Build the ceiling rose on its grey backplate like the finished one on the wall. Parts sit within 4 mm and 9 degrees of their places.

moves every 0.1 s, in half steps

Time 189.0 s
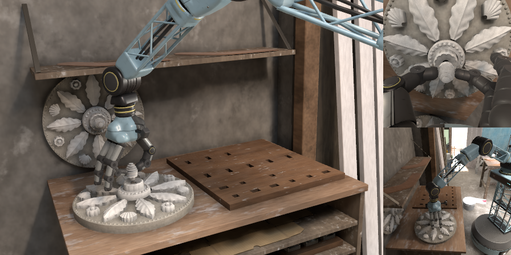C515 R452610529501600500424501435028t500472658i530594676m500524660r470594676e533479476

R504500502t500505498m500492497
R504504502t500504498m500493498
R502510501502502501500m500494498
R501510503i500501500
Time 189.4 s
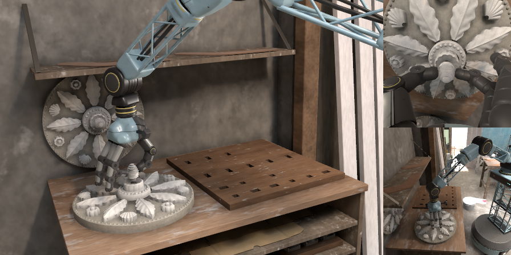C515 R452611530501600500424501435029t500472658i530594676m500524660r470594676e533479476

R500510500t500503499i500502500m500494498r500502500
R500512500i500503499m500495498r500503499
R500516500i500504498r500504498
R500516500i500504498r500504498
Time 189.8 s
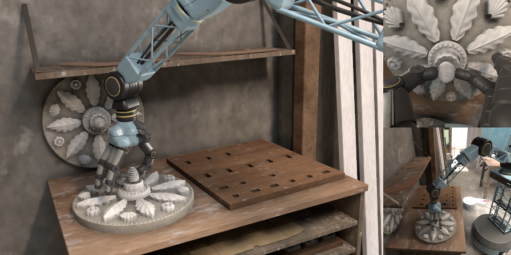C515 R452614530501600501424501436029t500472658i530597675m500524660r470597675e532480477

R500510500i500504498r500505498
R500504500i500504498r500504498
Rr500503498
hold
Rt500503499i500502499r500502499
